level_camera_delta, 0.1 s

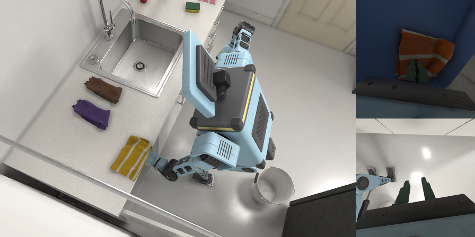R 363 1618 1024, -1 100 0, 14 1 99, 30. L -272 1623 580, -43 86 28, -79 -51 34, 5. Base. Camera 2173, 7 90 43, 100 -7 0

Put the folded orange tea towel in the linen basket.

R500500500 L514504495496500493503 B500500500
